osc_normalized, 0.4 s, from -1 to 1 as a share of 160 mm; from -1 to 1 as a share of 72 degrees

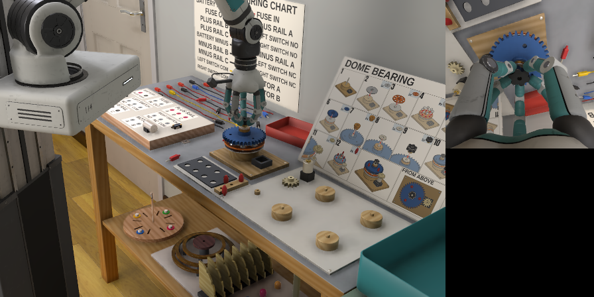R 366 450 114, 0 0 -100, 30 95 0, 30, tips 0 -22 146, 22 -7 147, 14 19 145, -14 19 146, -20 -7 146. Base. Camera 686 -938 682, -24 87 -42, 96 27 0

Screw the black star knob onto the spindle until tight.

[0.000, 0.002, -0.001, 0.001, 0.001, -0.636, 0.81, 0.000, 0.000, 0.000, 0.000, 0.000, 0.000, 0.000, 0.000, 0.000, 0.000, 0.000, 0.000, 0.000, 0.000, 0.000, 0.000, 0.000, 0.000]
